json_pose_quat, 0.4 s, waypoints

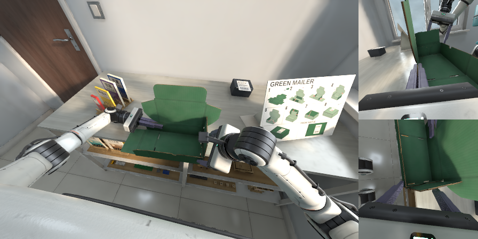R 392 -44 871, 39 25 -89, 91 -22 34, 100. L 500 180 833, 3 -99 -15, -100 -3 1, 2. Base. Head 11 49. Camera 146 15 1315, 64 13 -75, 19 -98 0
{"right": {"position": [0.392, -0.044, 0.871], "rotation": [0.029, 0.745, 0.623, 0.238], "gripper": 0.100}, "left": {"position": [0.500, 0.180, 0.833], "rotation": [0.456, 0.546, -0.526, 0.466], "gripper": 0.002}, "base": [0.000, 0.000, 0.000], "head": [0.193, 0.855]}

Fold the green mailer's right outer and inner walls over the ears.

{"right": {"position": [0.395, -0.023, 0.876], "rotation": [0.056, 0.700, 0.681, 0.209]}, "left": {"position": [0.500, 0.180, 0.830], "rotation": [0.450, 0.549, -0.534, 0.459], "gripper": 0.000}}
